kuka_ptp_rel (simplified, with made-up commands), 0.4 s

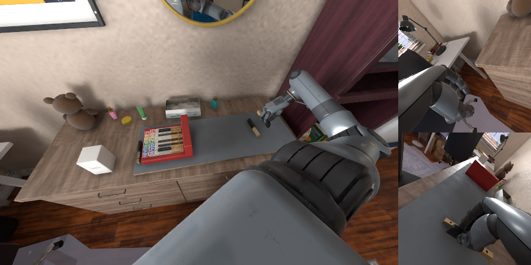R joints -25 66 33 75 104 -94 -95, 281 -676 100, 0 -1 -100, 47 88 0, 7, tips 16 35 124, 24 58 125, 6 58 125, -13 42 57. L joints -36 72 17 127 40 -58 56, 438 454 176, 2 -1 -100, -90 -43 -1, 23, tips 17 -27 124, 25 -67 125, 6 -67 125, -14 -68 121. Torso joints 699. Base. Head -38 52. Camera 110 -82 648, 49 -36 -79, -61 -79 -2

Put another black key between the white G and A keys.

R: PTP_REL {A1 -10.53, A2 -1.44, A3 10.36, A4 19.03, A5 3.07, A6 6.13, A7 19.47}
R: GRIP(0.0)
L: PTP_REL {A1 0.05, A2 0.06, A3 -0.02, A4 -0.03, A5 0.05, A6 -0.02, A7 0.01}
L: GRIP(23.5)
